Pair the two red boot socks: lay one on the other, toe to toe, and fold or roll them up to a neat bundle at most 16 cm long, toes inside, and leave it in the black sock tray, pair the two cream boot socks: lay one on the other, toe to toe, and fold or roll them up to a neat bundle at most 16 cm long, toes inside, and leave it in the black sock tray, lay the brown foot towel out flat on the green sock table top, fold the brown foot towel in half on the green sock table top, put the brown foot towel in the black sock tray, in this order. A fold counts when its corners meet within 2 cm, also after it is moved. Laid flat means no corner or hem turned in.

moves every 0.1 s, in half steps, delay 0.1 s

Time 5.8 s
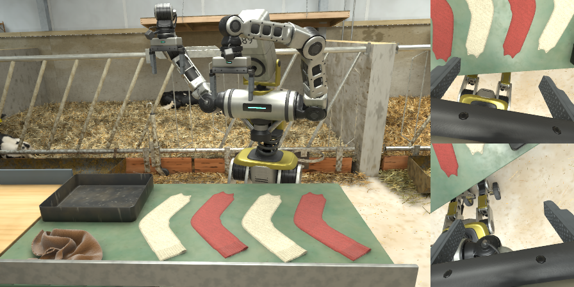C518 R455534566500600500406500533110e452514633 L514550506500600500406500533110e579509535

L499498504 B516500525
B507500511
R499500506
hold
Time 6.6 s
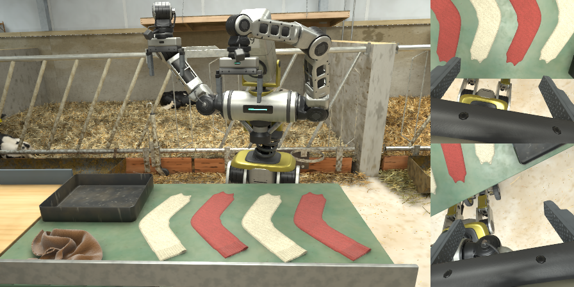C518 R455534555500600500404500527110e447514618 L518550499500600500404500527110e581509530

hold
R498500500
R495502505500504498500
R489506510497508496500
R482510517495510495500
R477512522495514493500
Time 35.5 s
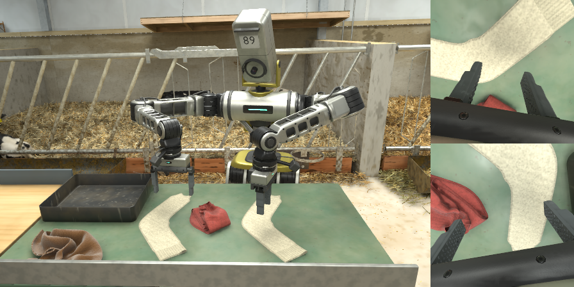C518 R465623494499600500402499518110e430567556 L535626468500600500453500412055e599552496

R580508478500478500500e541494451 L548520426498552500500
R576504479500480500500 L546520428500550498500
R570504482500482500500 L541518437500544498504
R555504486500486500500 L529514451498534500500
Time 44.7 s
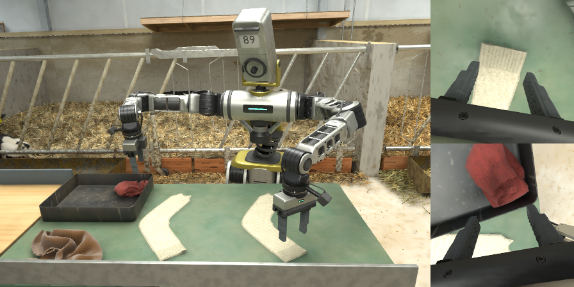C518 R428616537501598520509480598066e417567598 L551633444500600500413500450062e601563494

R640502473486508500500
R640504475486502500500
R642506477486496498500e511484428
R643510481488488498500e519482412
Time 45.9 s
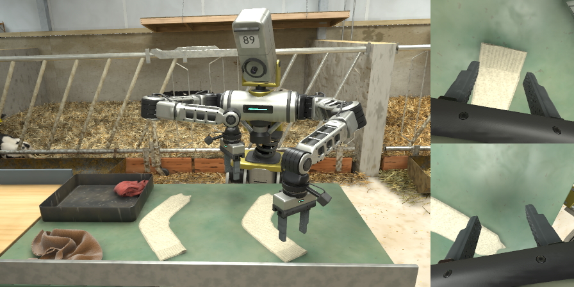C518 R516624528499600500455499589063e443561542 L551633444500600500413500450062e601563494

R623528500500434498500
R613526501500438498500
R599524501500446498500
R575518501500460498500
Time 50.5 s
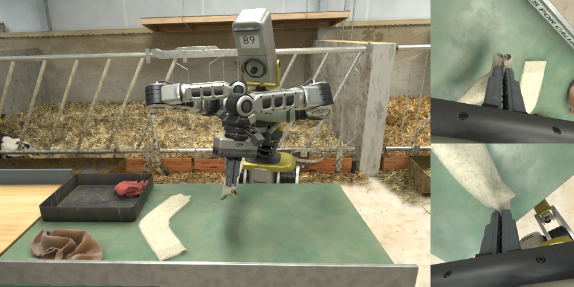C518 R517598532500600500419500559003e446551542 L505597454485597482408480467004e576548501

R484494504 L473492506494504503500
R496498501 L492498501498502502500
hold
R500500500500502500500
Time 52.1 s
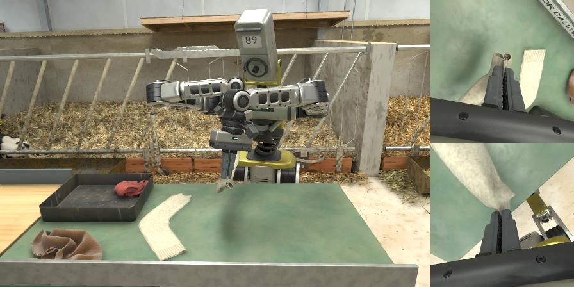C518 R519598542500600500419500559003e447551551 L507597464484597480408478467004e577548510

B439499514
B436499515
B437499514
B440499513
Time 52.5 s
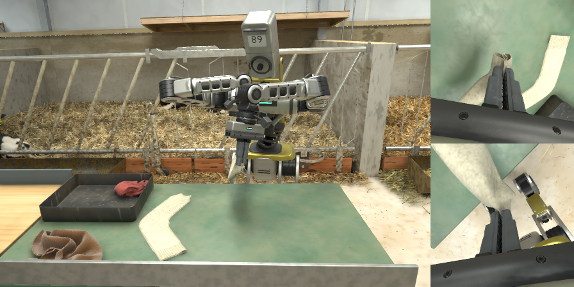C518 R528597567500600500417500556003e455551571 L519596489484597479410478464004e587548536

B446499512
B454500511
B464500509
B476500506
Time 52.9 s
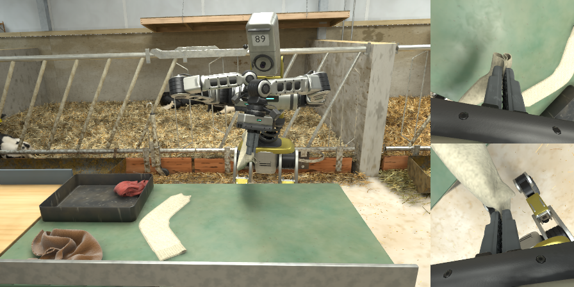C518 R534597588500600500415500553003e462551591 L529596509485597478411478460004e595548560

B489500502
B498500498
B501500492
B501500486
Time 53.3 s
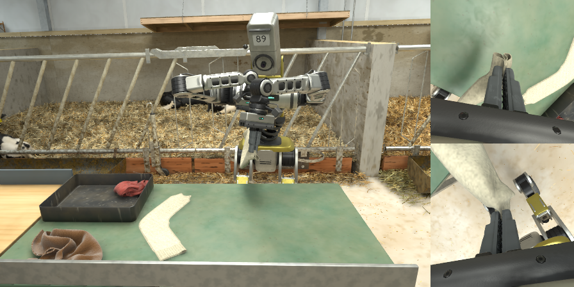C518 R535598592500600500415500552003e464551596 L530596513485597479411478460004e597548567

B500500479
L498500500 B499500473
B499500467
L498500500 B500500461
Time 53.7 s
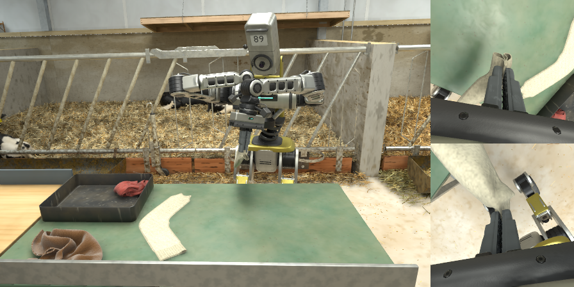C518 R531598594500600500419500558003e460551602 L520596516484597480409478466004e591548565

R498500500 L498500500 B500500455
B500500449
L498500502 B500500444
B500500440
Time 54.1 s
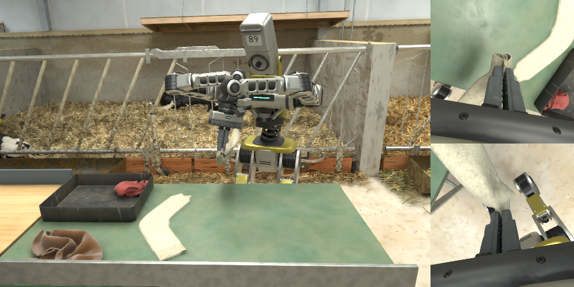C518 R521598600500600500429500571003e452551621 L497596525481597483404478481004e574548561

L498500500500502500500 B500500436
B500500431
B500500427
B500500424
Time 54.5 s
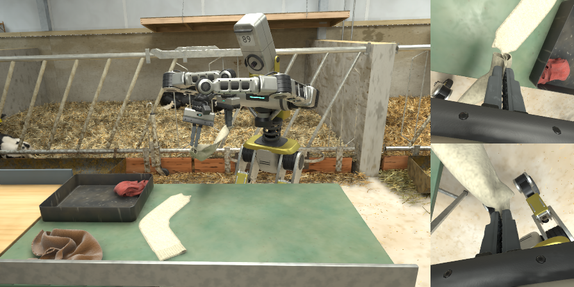C518 R511598608500600500443500582003e448551638 L475597538478597487402478499004e560548561

B500500421
B500500419
B500500417
B500500416
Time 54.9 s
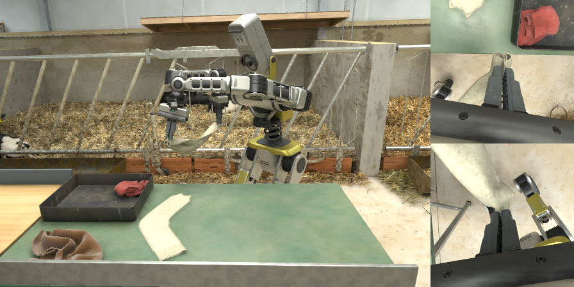C518 R501598621500600500464500593003e446551665 L449597562476597492405478522004e537548564

B500500414
B500500414
B500500414
B500500415
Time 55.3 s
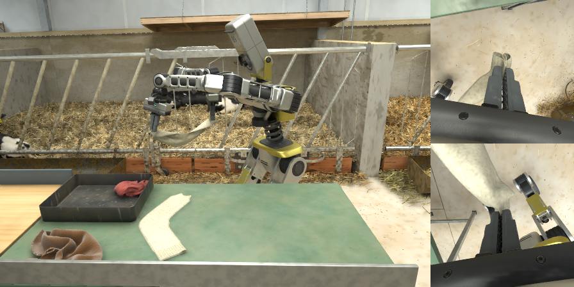C518 R494598638500600500489500599003e452551694 L428597594474597498414478546004e514548573

B500500416
B500500417
B500500419
B500500422
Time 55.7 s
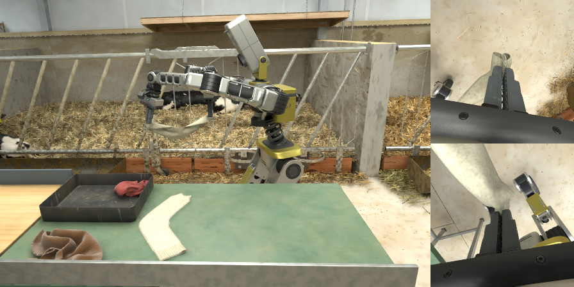C518 R491598656500600500514500599003e465551721 L417597630475597505428478566004e495548588

B500500425
B500500428
B500500431
B500500436
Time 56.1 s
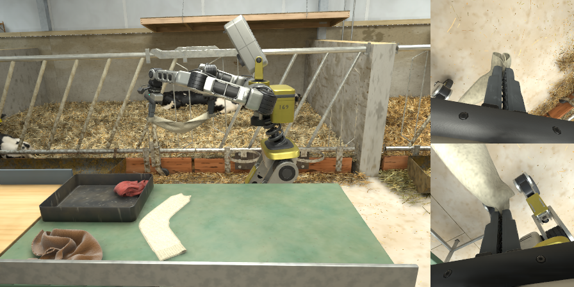C518 R492598672500600500535500594003e482551741 L415597663477597510445478580004e481548605

B500500441
B500500446
B500500450
B500500456
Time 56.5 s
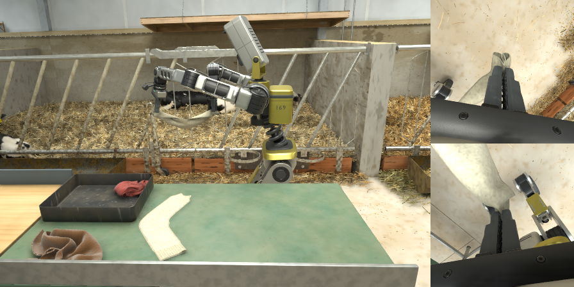C518 R496598684500600500551500586003e498551754 L418597688479597514459478589004e473548621

L500500498 B500500462
B500500468
B500500474
B500500480
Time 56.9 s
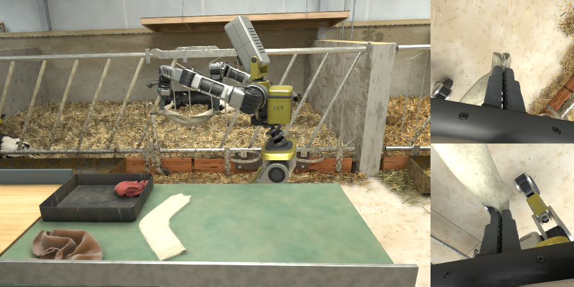C518 R499598691500600500560500580003e510551761 L422597704480597517469478593004e469548631

R500500498 L500500498 B500500487
B500500494
B501500500
B503500506
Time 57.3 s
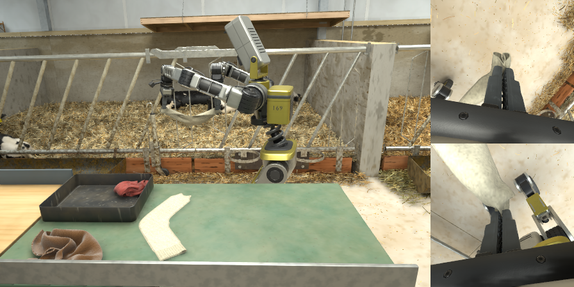C518 R500598692500600500563500578003e514551763 L423596708481597517472478593004e468548635

B506500512
L498500498 B509500519
B512500525
L498500498500498500500 B515500531
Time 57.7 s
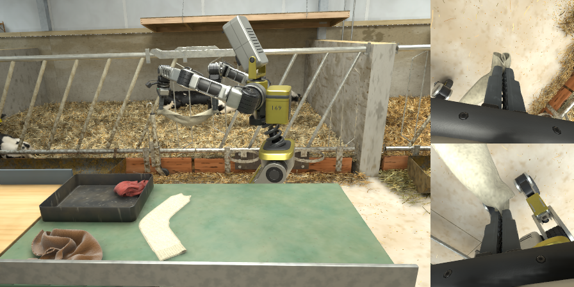C518 R496598691500600500559500580003e509551762 L419596703480597517469478592004e467548633

B518501536
L500500498 B521501542
R498500498 B523501547
B525501553
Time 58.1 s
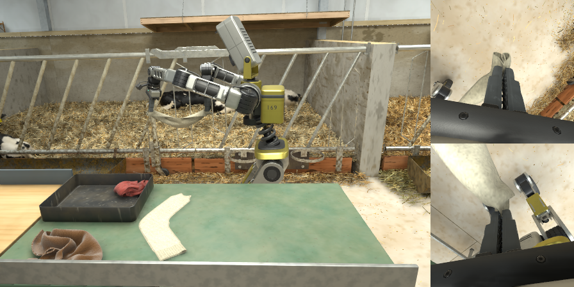C518 R485598685500600500550500587003e491551758 L407596688478597514457478588004e462548624

B528501557
B530502562
B532502566
L500500498 B534502570
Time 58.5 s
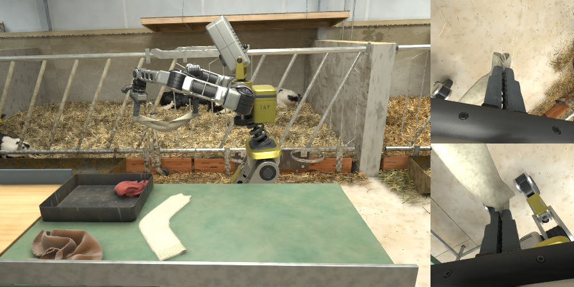C518 R469598674500600500534500594003e463551747 L392596663476597510443478579004e458548610

R502500498500498500500 L500500498 B536502573
B537503577
B538503580
B539503582
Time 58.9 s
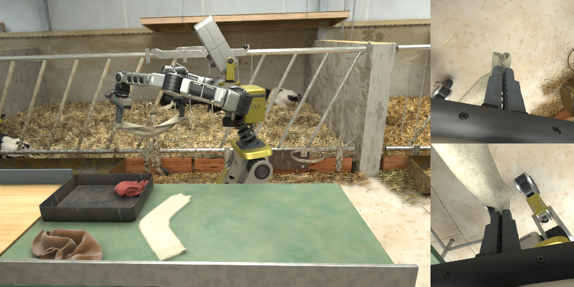C518 R453598655500600500511500599003e431551726 L379596627474597504427478564004e456548592

B540503583
B541503584
B542503586
R500500500 B542504586
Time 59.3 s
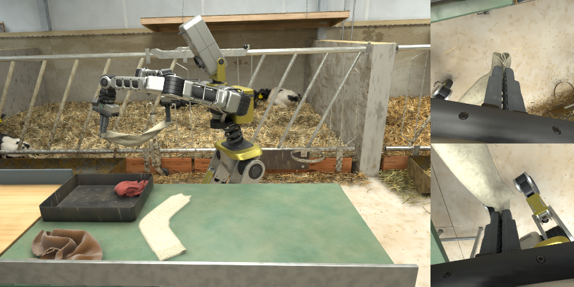C518 R440598631500600500486500599003e401551694 L375596586474597498413478544004e458548571

B542504586
B541503586
B541503585
B540503584
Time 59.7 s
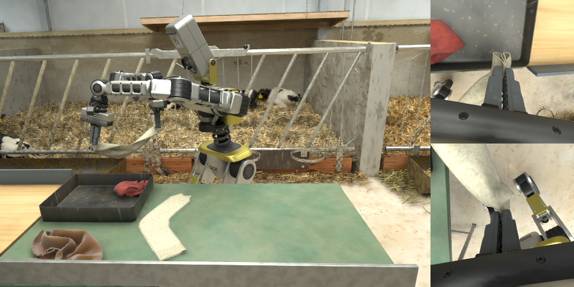C518 R432598600500600500458500591003e376551644 L384596538476597491404478517004e469548545

B540503582
B539503580
B537503577
B536503574
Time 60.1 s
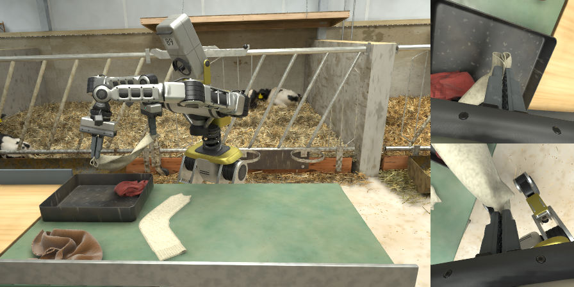C518 R433598577500600500440500580003e369551613 L398596506478597486403478496004e479548533

B534502571
B532502567
B530501563
B528501558
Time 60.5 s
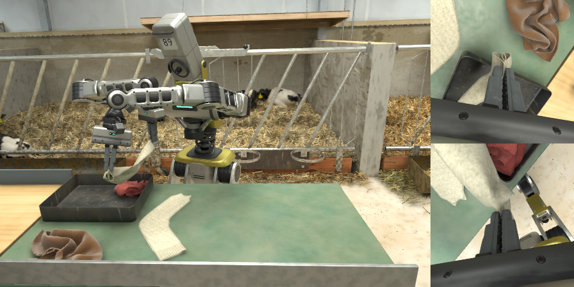C518 R438598555500600500425500566003e368551576 L419596478482597482406478476004e493548521

B526501554
B524501549
B521501543
R498500500 L498500500 B518501537
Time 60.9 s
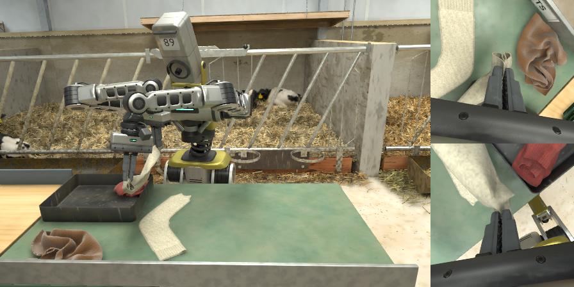C518 R445598539500600500415500553003e373551548 L439596461485597479410478461004e505548514

B516501532
B513500526
B510500520
L498500502 B506500514
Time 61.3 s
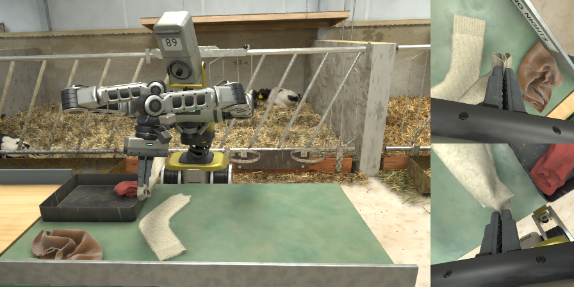C518 R450598530500600500411500545003e378551531 L451597452487597478414478454004e513548510

B503500508
hold
L498498500
hold
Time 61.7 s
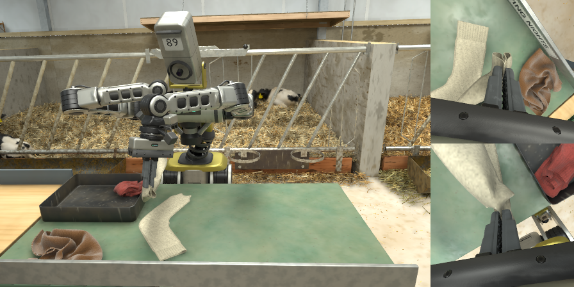C518 R451598529500600500410500544003e380551527 L453597450487597477415478452004e515548510

hold
hold
hold
hold
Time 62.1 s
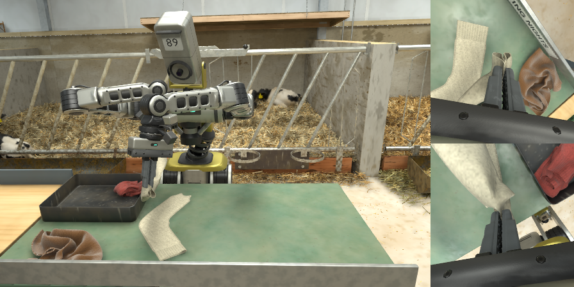C518 R451598529500600500410500544003e379551527 L453596450488597477415478452004e514548510

hold
R494518501 L494520499502500500500
R486540500 L486540500
R480556501 L478558499504500497500
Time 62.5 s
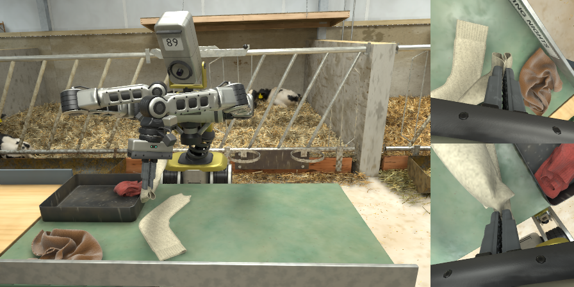C518 R450600529500600500410500544003e379552527 L452599450488597478415478452004e514548510

R478560501500502500500 L476562500504500497500
R478564501 L478566501506502499500
R484564500 L484566500506502499500
R509562503 L508566497506500497500
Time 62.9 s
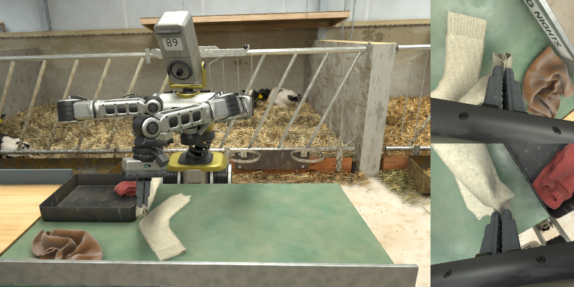C518 R446614529500600500410500544003e374559528 L448612450489598482414481452004e508556509

R533560505 L534562497507500493500
R550560507 L550560495509500493500
R552558507e558524469 L552560494509500495500
R548558507 L550562495507500495500
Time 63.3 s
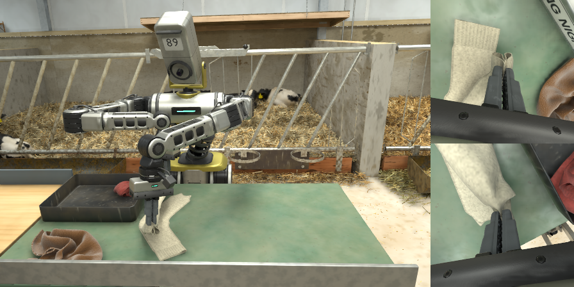C518 R453627530500600500410500544003e380567524 L454626449493599487414487451004e508564508

R544558508 L546560495505500495500
R538554509 L538554494
R531550505 L532550495
R523542505 L521542495
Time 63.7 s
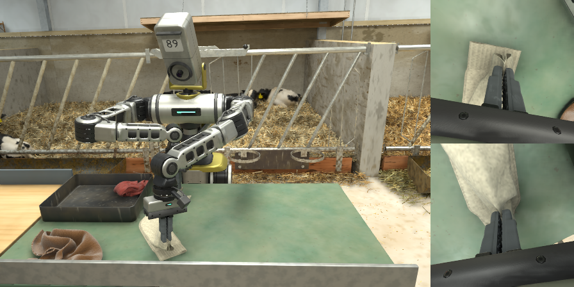C518 R462639532500600500410500544003e391573519 L464638448495599490413491451004e513570506

R513532504500500500519 L514532496500500498518
R507516503 L506516497
R502504502500500500536 L502502500500500500540
R500498500 L500494500
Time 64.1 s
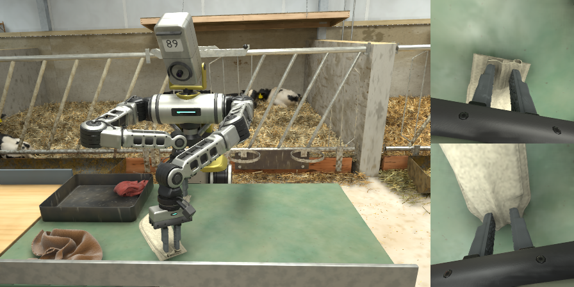C518 R465644532500600500410500544036e395578517 L466644448496599490413492451036e515574506

R500494500 L500490500
R500480500 L500476500
R500468500500502500505 L502460500500496500500
R500460500500516500500 L510448502502482500500e512460500
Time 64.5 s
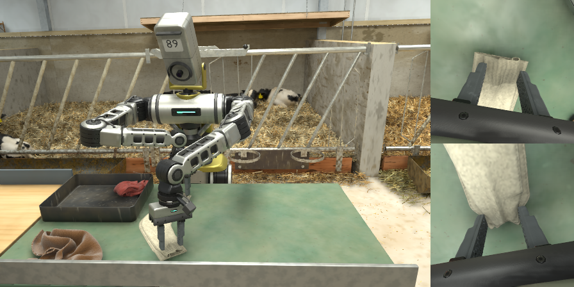C518 R465642532500600500410500545049e395577517 L466640448496599490413491451044e515572506

R500460500498534498506 L521446503502468500500
R500474500498546498500 L529460504502456502500
R500488500498550498507 L533480503504450501500
R500494500498550500500 L535490503504448501500
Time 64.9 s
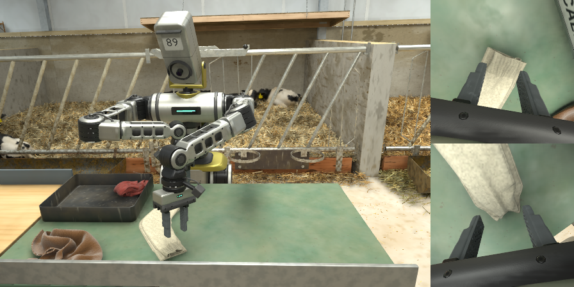C518 R465635532501600498428502570062e394573518 L472631448498600491433492427044e521564506

R500494500496552501507 L535492505504448501500
R500496500496552499500 L535492505504448501500
R500496500496552499506 L535492503504448501503
R500496500498552498500 L535492503504448501500
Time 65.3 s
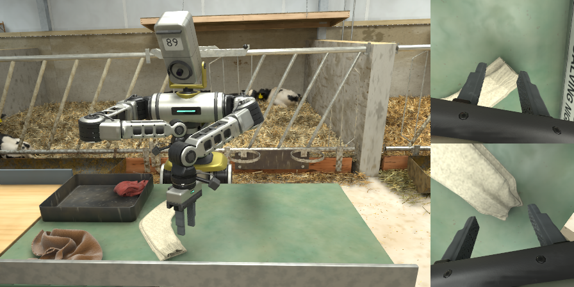C518 R465634532500600496455504589075e395573517 L479629449499600493461494408044e525562506

R500496502498552498507 L535492505504448501500
R500498502498552498500 L533492505504448501500
R500498502498552500506 L533492503504448501500
R500496500498552500500 L535492503504448501500
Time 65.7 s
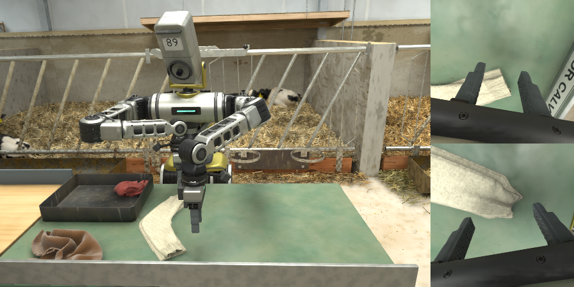C518 R465633533499600494493506600088e395573517 L486627450500600496499496400047e531560506

R500496500496552499506 L535492503502448502500
R500496500496550499500 L533492503502450500500
R500496500498546500503 L529492504504454499500
R500498500498536500500 L523494503504466501500
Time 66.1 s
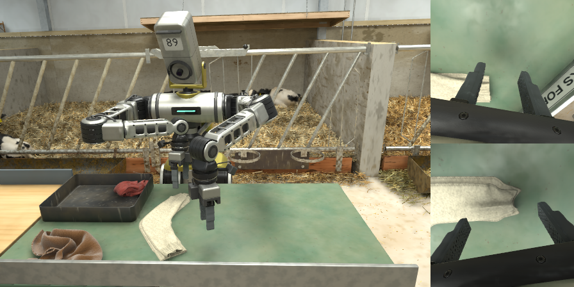C518 R465632533497600493530508595097e397574517 L493626451501600499536499407047e536558507

R500500500498524498500 L516496502502476502500
R500500500500512500500 L508498501500488500500
R500500500500504500500
L500500500500500500500
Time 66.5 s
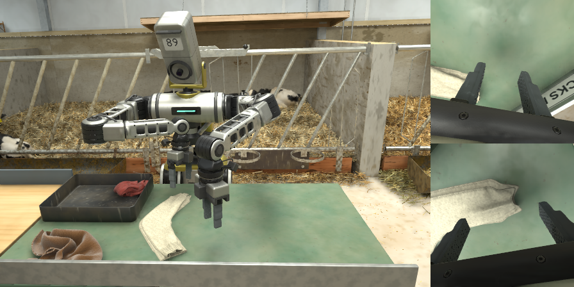C518 R465632533496600493545508589097e397574517 L496625451500600500550500413047e539557508

hold
R500502500500498500489
R500518500
R498536498500498500487
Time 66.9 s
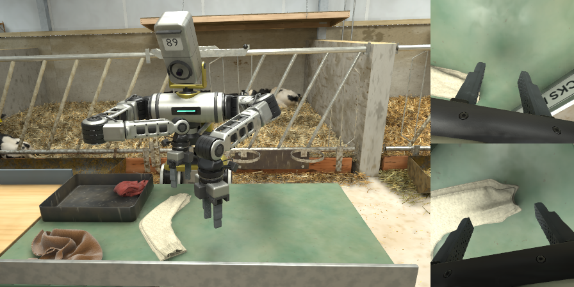C518 R465633533496600492544509589086e398574517 L496625451500600500550500413047e539557508

R498552498500496500500
R500560498500496500500
R500550500
R500534500500498500485
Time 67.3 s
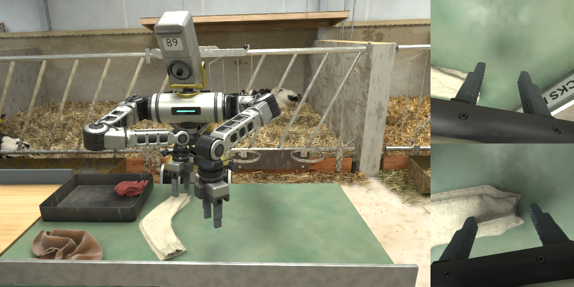C518 R464644532496600492542509590073e397580517 L496625451500600500550500413047e539557508

R497518494498498500500
R494506487496500501486
R491502481494502503500
R491500481492500503490
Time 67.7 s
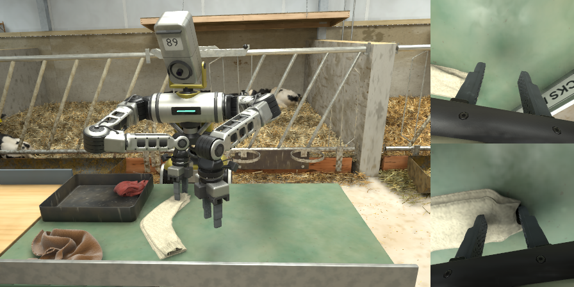C518 R464647531496600491541510591045e397582518 L496625451500600500550500413047e539557508

R491500479489500506490
R491500483487500506490
R491502481487500506490
R491504481489500506490
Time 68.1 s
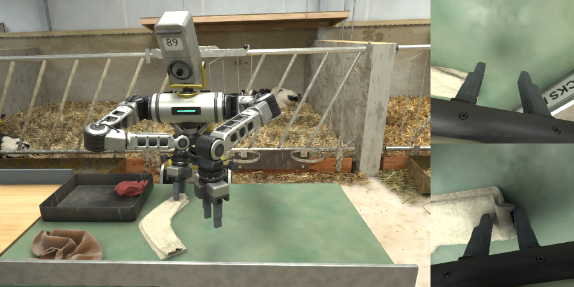C518 R462647528493598484541518589025e398581517 L496625451500600500550500413047e539557508

R493504483492502503490
R493506483494502503490
R496504488498500500492
R497504494498500500492
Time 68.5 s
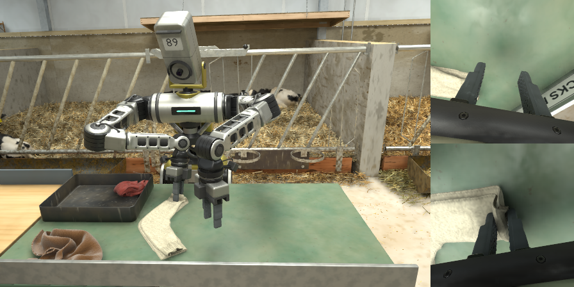C518 R461647525491597480541522588008e398580517 L496625451500600500550500413047e539557508

hold
hold
hold
hold
R499486492508496499500
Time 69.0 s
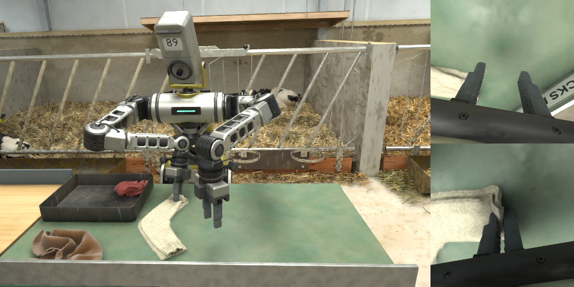C518 R461647525491597479541523588007e398580517 L496625451500600500550500413047e539557508

R495466481516492496500
R493442465521488491500
R491428455525484490500
R489422439521478493500
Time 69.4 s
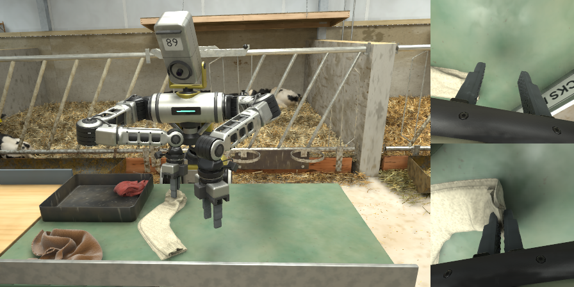C518 R460638519496599490536511593007e392576518 L496625451500600500550500413047e539557508

R485430425516472496500
R481450412510466497500
R479476402504462499500
R479514402500464500500
